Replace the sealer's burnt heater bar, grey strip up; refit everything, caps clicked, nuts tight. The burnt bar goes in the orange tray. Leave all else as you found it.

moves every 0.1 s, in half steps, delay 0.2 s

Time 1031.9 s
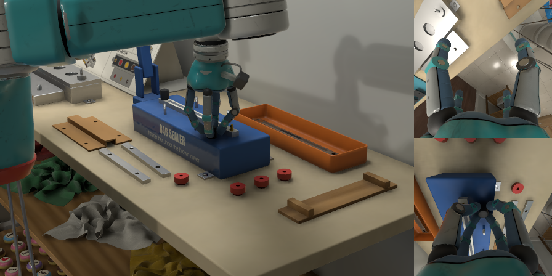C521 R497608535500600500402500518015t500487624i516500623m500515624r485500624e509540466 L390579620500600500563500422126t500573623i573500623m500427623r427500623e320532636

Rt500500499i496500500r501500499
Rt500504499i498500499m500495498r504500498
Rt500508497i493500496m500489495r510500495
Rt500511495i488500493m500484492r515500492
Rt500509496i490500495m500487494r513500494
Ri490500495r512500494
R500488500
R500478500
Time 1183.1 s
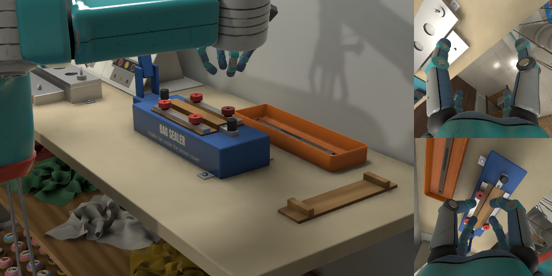C521 R504580551501600501409501458039t500474623i526500623m500526623r474500623e506542481 L390580620500600500563500422126t500573623i573500623m500427623r427500623e320532636

R484478443500440500500t500474500i526500500m500526500r474500500
R482494439500444500500t500479500i523500500m500522500r477500500
R481498437500446500500m500515499r485500500
R481498437500446500500
R481498437500448500500
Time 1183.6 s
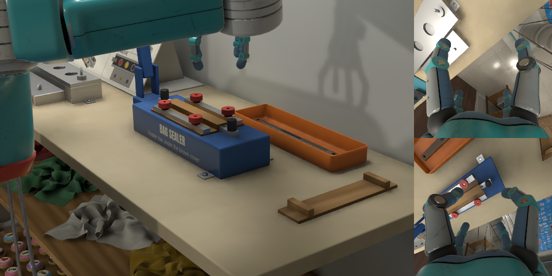C521 R500577538501600501440501420095t500445623i554500624m500554624r446500623e509538467 L390579620500600500563500422126t500573623i573500623m500427623r427500623e320531636

R481498437500448500500
R482498439500448500500
R482498439499446501500
R481498437500446500500
R481498437500446500500
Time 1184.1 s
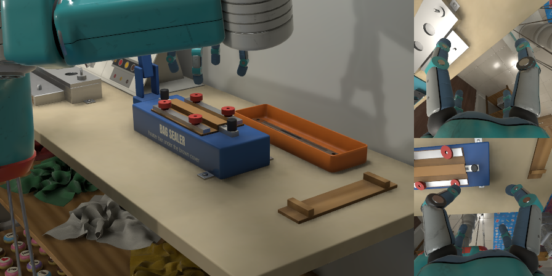C521 R494577520500600501490501400100t500444623i557500623m500557623r444500623e509538452 L390579620500600500563500422126t500573623i573500623m500427623r427500623e320531636

R481498437499448499500
R482498442499450499500
R486498456499462501500
R491496468499474501500
R495496485500486500500
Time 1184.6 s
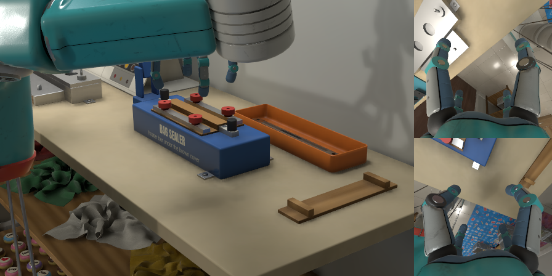C521 R490577506500600501530501405100t500444623i557500623m500557623r444500623e507538437 L390579620500600500563500422126t500573623i573500623m500427623r427500623e320531636

R498498496
hold
hold
hold
hold
